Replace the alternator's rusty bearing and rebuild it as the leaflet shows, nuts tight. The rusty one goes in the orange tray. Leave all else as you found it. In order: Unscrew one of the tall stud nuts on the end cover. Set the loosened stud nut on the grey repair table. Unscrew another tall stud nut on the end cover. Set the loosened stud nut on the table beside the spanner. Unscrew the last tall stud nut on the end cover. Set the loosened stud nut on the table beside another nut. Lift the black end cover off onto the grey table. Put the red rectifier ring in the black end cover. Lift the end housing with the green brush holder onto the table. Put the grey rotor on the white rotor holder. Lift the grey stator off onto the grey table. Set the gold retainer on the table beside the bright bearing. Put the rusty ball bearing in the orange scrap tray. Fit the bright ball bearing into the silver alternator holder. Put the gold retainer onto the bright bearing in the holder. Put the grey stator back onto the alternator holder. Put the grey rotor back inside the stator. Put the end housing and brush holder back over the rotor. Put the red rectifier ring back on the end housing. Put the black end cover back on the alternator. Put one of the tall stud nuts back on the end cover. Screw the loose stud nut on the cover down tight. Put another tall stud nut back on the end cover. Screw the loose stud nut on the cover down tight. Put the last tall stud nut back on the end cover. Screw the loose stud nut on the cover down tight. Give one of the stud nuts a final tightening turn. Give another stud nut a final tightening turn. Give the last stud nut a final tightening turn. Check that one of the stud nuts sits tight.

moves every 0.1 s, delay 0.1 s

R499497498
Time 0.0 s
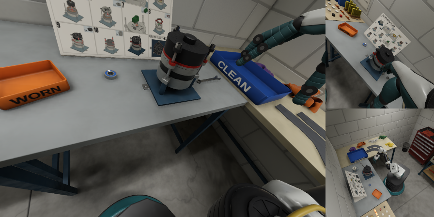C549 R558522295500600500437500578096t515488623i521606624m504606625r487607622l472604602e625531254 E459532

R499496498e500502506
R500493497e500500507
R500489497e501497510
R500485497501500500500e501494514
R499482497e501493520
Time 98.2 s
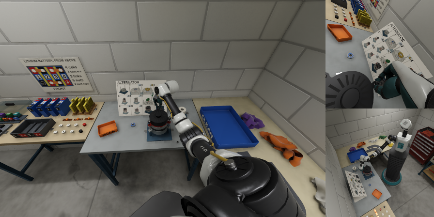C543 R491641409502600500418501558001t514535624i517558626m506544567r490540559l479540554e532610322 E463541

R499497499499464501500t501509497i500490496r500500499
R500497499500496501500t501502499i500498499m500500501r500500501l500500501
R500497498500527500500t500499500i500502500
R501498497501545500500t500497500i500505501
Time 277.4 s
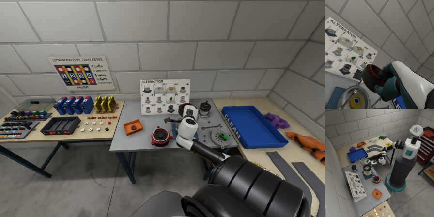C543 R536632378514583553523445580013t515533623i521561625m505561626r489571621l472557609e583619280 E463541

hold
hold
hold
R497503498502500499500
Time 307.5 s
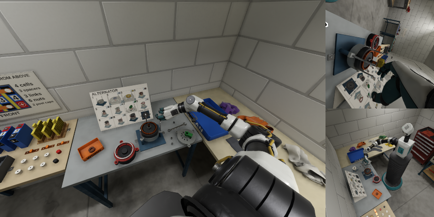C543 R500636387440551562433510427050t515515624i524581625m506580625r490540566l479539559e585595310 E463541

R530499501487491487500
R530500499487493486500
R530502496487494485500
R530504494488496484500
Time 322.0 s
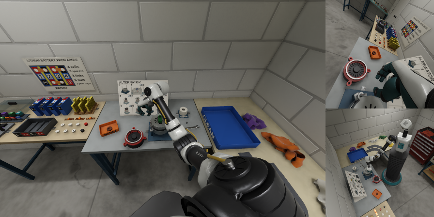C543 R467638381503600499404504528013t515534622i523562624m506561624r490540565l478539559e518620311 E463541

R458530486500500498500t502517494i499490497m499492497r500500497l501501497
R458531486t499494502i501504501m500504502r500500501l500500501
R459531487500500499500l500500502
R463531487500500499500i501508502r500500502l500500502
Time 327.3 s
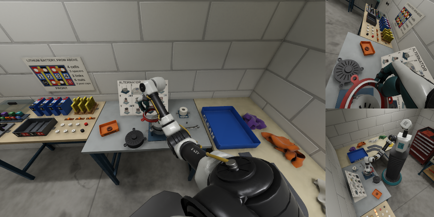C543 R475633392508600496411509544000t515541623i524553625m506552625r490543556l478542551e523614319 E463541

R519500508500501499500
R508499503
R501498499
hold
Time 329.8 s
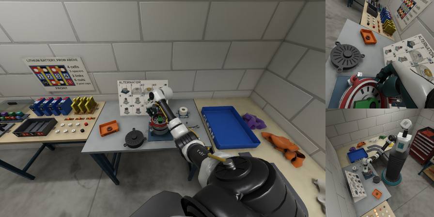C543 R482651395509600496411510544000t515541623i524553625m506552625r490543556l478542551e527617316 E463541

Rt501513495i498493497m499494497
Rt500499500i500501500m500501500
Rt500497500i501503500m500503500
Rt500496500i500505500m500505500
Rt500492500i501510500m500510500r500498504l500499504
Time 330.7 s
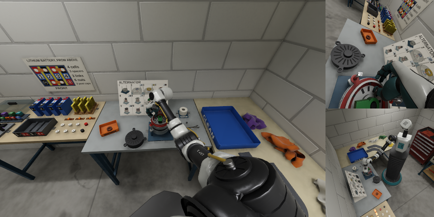C543 R482652395510599496411510544020t515530624i524566625m506564625r490541562l478540556e527617316 E463541

R499477498t500493500i500504500m500507500r500500502l500500502
R499465498500499501500t500483500i500515500m500516500r500500502
R497459496
R490466490500498501500r500500502l501500501
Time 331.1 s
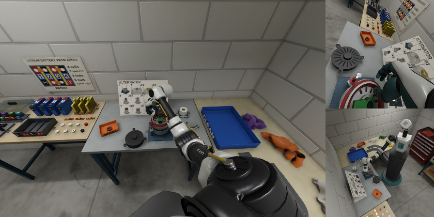C543 R482642395509600496410510544040t515520624i524575625m506575625r490540565l478540558e527615318 E463541

R481479483501498501500i500503500m500503500
R472498476501497502500
R467514470501496502500l500499501
R465526468500495502500
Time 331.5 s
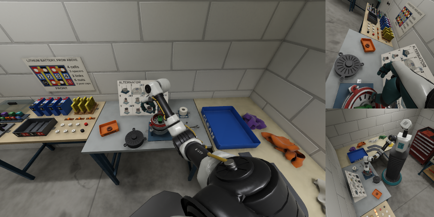C543 R473637388507600497409507541052t515513624i524580625m506580625r490540566l479540559e521619314 E463541

R466531470501495503500
R467535471501495503500
R469537472501495503500
R471536473501496503500
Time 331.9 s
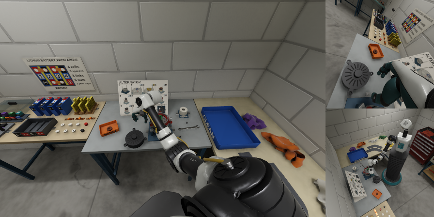C543 R460650377503600499406504534052t515513624i524580625m506580625r490540566l478539560e514626302 E463541

R474533476501497503500
R480527481
R486518487500498501500
R493509493
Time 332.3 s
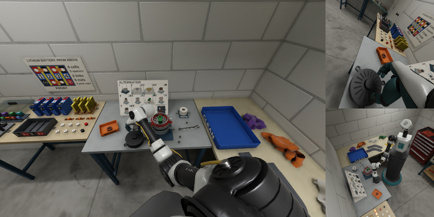C543 R450664368500600499405501530052t515513624i524580625m506580625r490540566l478539560e509629294 E463541

hold
hold
hold
R500507499501500500500
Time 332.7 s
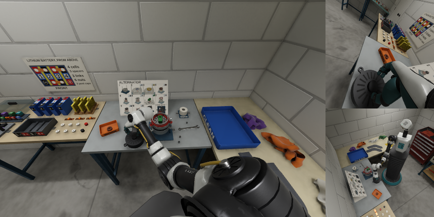C543 R449665367500600499404500529052t515513624i524580625m506580625r490540566l478539560e509629294 E463541

R500516499
R501520499
R500517499
R500510499
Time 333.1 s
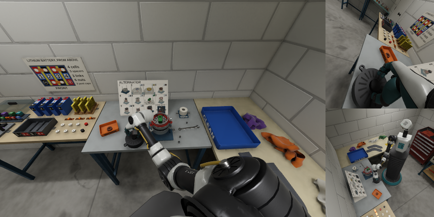C543 R450672368500600500404500529052t515513624i524580625m506580625r490540566l478539560e510630293 E463541

hold
hold
Rt500505500i500495500m500495500
hold
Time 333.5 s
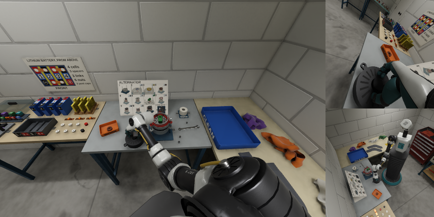C543 R449674368500600500404500529050t515514624i524579625m506579625r490540566l478539560e510630293 E463541

Rt500505500i500495500m500495500
Rt500504500i500496500m500495500
Rt500503500i500496500m500495500
Rt500503500i500496500m500495500
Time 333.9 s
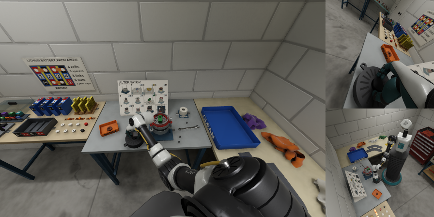C543 R449674368500600500404500529038t515520624i524573625m506572625r490540566l478539560e510630293 E463541

Rt500503500i500496500m500495500
Rt500504500i500496500m500498500
Rt500499500i500496500m500501500
Ri500496500m500501500
Rt501506499i500498500m500496499r500500499l501500499
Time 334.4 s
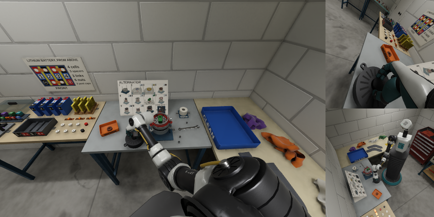C543 R449674368500600500404500529035t515520624i524568625m506571626r490540566l478539560e510630293 E463541

Rt502518496i499495498m500491497r500500497l501501498
Rt502519496i499495498m500491497l501500497
Rt501519496i499493498m500491497r500500497l501500497
Rt501519496i499491498m499490497r500500497l501500497
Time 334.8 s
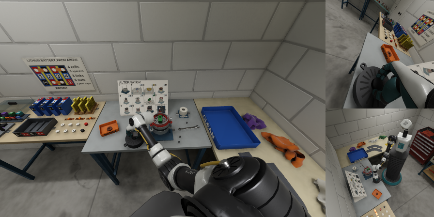C543 R449674368500600500404500529031t515523624i524568625m507569625r490540563l479539557e510630293 E463541

Rt501520495r500500497
Rr500500497l500500498
Rm500489496r500500497l500500498
R500493499t502521494i498490497l500500498
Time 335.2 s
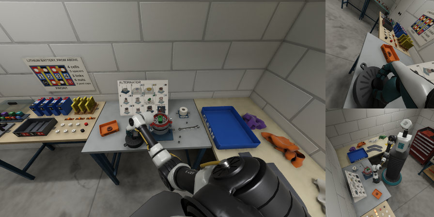C543 R450674368500600500404500529030t515523624i524568625m506569625r490540560l479539554e510630293 E463541

R500483499t502522494r500501497l500501498
R500469499m500488496
R500456498t502523494l500501499
R502446499t502526492i499488497m500487495r500501499l500501499
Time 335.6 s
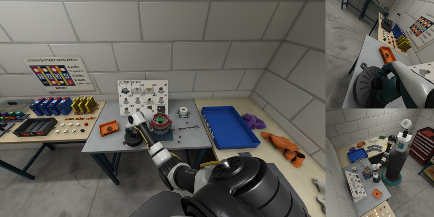C543 R450663367500600500404500529030t515523624i523568625m506569625r490541557l478540552e509629294 E463541

R504442501500501500500t502527492m499486495
R509443504500503500500r500501499l500501499
R516445507500504500500r499501499
R524449510500504500500
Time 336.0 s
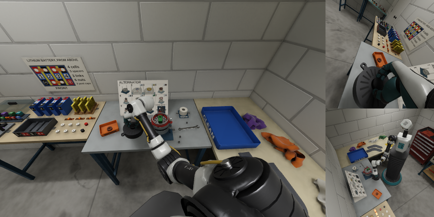C543 R453641369500600500405500533030t515523624i524568625m505568625r490542556l478542551e510626300 E463541

R531454513500504500500
R537460516500504500500
R541467519500504500500
R546474521500504499500
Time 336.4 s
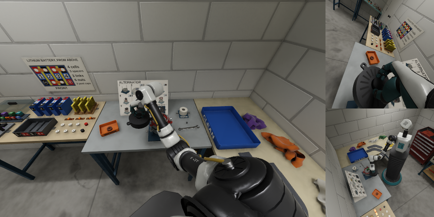C543 R468625376500600501408499538030t515523624i524568625m505568625r489542556l478542551e522621311 E463541

R548483522500504500500
R548493522500504500500
R547505521500504500500
R539516517500504500500
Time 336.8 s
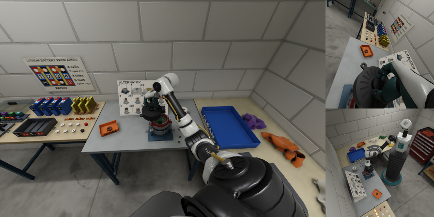C543 R487622386500600501410500543030t515523624i524568625m505568625r489542556l478542551e543615318 E463541

R526526511
R513528505500501500500
R504524501
R500515499
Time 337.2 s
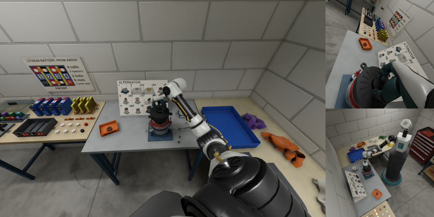C543 R494633389500600500411500545030t515523624i524568625m505568625r489542556l478542551e551615315 E463541

hold
R500499499
hold
hold
R500503499
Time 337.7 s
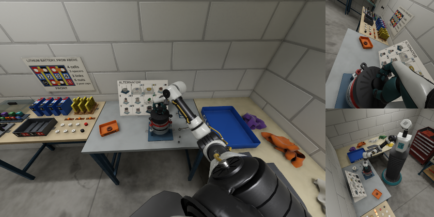C543 R494635389500600500411500545030t515523624i524568625m505568625r489542556l478542551e551616315 E463541

R500508499501501499500
R500511499
R499509498
R499508498
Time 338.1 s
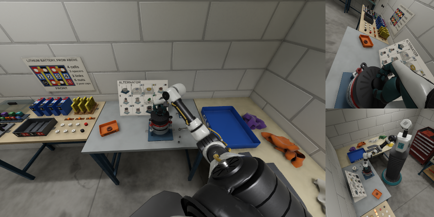C543 R494640390501600501411500546030t515523624i524568625m505568625r489542556l478542551e551617313 E463541

R500505499
R500502499t501526492i498487497r500501500
hold
hold
Rt500514497i499494498m500493498
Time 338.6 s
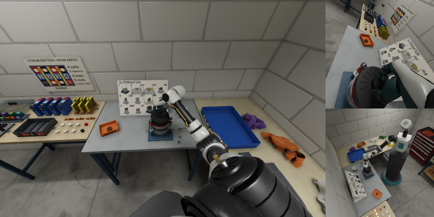C543 R494642390501600501411500546030t515523624i523568625m505569625r490543556l478542551e550618313 E463541

Rt501500500i501500500m500499500r500499500
Rt500498500i500502500m500502500
Rt500496500i500504500m500504500
Rt500493500i500508500m500508500r500499502l500499501
Ri500507500r500500504l501497503
Rt500497500m501504500r500499503l501498505
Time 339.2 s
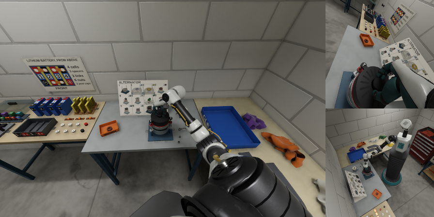C543 R494642390501600501411500546043t515517624i524575625m505575626r490541557l478541551e550618313 E463541

Rr500499506l501499503
R499494499t500501500l500500502
R499487499r500499505l500500502
R500482499r500500502
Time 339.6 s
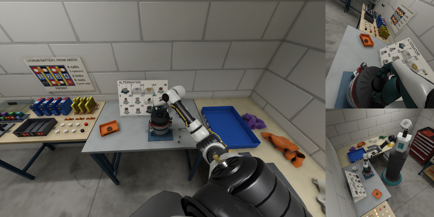C543 R494641390501600501411500546046t515516624i524577625m506577626r490540563l478539556e550617313 E463541

R500481498r500500502l501500502
R500485498l501500502
hold
Rl500500502
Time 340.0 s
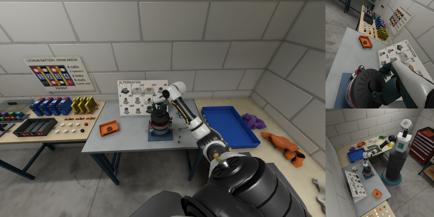C543 R494635390501600501411500546046t515516624i524577625m506577626r490540566l479539558e551616315 E463541

R499498499
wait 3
Rt500499500i499501500m500499499
Rt500493501i498508501m499490495
Rt500483501i495519501m499477480
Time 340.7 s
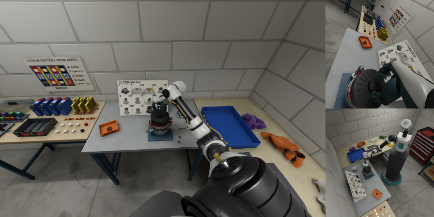C543 R494635390501600501411500546047t515514625i523580626m506574624r490540566l478539560e551616315 E463541

Rt500477499i494524499m499471463
Rt501479498i494519497m500478461
Rm500490474
Rt500494499m501497486
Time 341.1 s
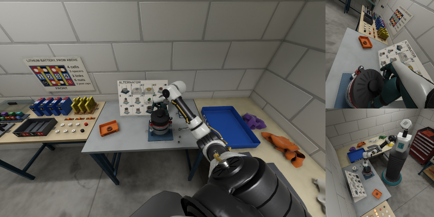C543 R494635390501600501411500546070t515489623i516605624m505544581r490540566l478539560e551616315 E463541

Rm501500493
hold
R504499503t500512501i499488501
R512500510
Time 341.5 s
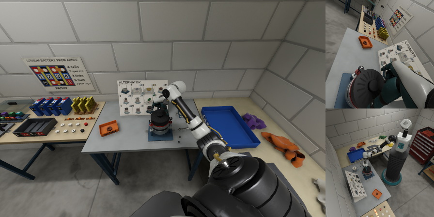C543 R495635390501600501411500546067t515490624i515602625m506544574r490540566l478539560e551616315 E463541

R523502519t500514501i500487501
R534505526t500512500i500489500
R542508527t500513500i500488500
R549512523t500512500i500489500
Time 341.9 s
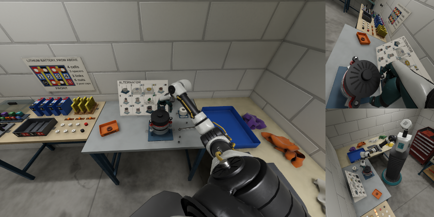C543 R507637400501600501411500546041t515508624i515584626m506544574r490540566l478539560e557609318 E463541

R549517509t500511500i500489500
R545522491t500510500i500488500
R536525474t500509500i500487500
R526526462t500509500i500494500
